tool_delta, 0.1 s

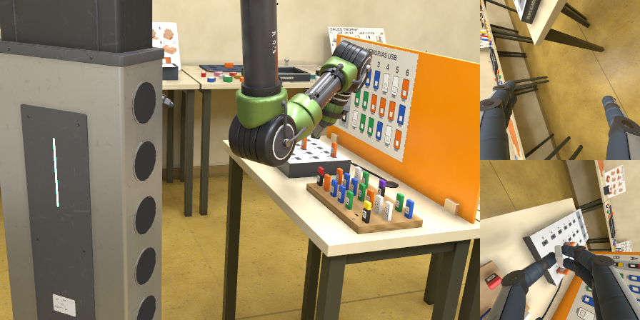R 203 340 1351, -23 59 77, 9 -78 62, 5, tips 0 -12 145, 12 10 146, -12 10 146. L -220 398 1501, 27 69 67, -26 72 -64, 126, tips 0 75 145, 12 -74 147, -12 -74 147. Base. Camera 1263, 2 31 95, 100 -5 0

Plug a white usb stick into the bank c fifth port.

R503521535495495554495t500507497i500494497m500493497 B500500500
